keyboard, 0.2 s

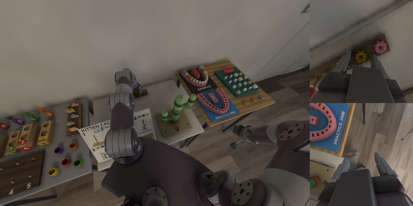R 492 670 218, 31 90 30, 71 -1 -70, 78. L -166 842 673, 6 98 19, 95 0 -30, 63. Base. Head 25 57. Camera 888, 0 84 55, 100 0 0

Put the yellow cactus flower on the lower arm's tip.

L> f5
